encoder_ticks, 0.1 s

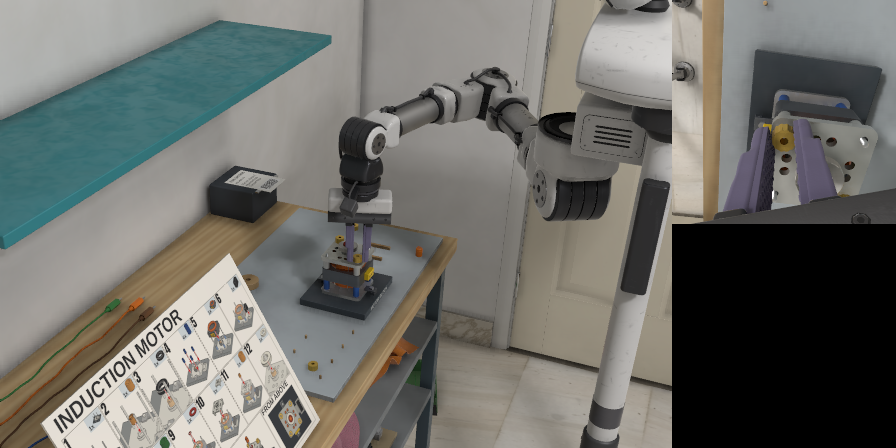R joints 60 95 -85 133 97 -89 -38, 590 41 941, 0 1 -100, 94 35 0, 16. Torso joints 644. Base. Camera 102 1380 1733, 33 -83 -46, -93 -38 2
2733,3132,1077,3556,3152,1030,1616,16,644,0,0,2048

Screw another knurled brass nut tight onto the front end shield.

2732,3148,1065,3556,3154,1049,1934,9,645,0,0,2048
